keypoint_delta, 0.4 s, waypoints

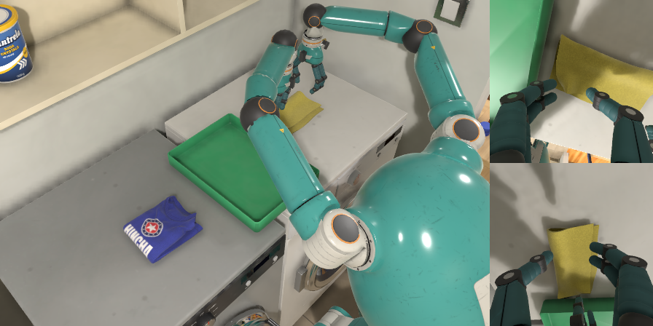R 191 913 1233, -3 100 -4, 72 0 -70, 55, tips 0 -37 145, 12 35 147, -12 35 146. L 94 922 1106, -3 100 -3, 47 4 88, 44, tips 0 31 145, 12 -30 147, -12 -30 146. Base. Camera 1003, -1 72 69, 100 1 0

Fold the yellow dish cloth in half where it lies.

R501500499497500503503500497t500498500i500502500m500502500 L503501499507500499492499497t500501500i500499500m500500500
